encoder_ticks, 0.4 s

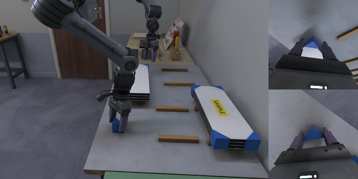R joints 80 80 -120 104 -61 -14 72, 281 -511 35, -13 -11 -98, -66 75 0, 66. L joints 87 22 -106 101 -71 -3 34, 422 66 133, -5 -5 -100, 71 -70 0, 62. Torso joints 463. Base. Camera 389 -1183 554, -5 88 -46, 100 6 0
2960,2963,681,3234,1354,1890,2862,66,3040,2296,841,3200,1237,2020,2437,62,463,0,0,2048

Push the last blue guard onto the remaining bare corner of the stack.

2986,2989,704,3266,1303,1889,2864,56,3045,2300,834,3231,1239,2010,2388,54,463,0,0,2048
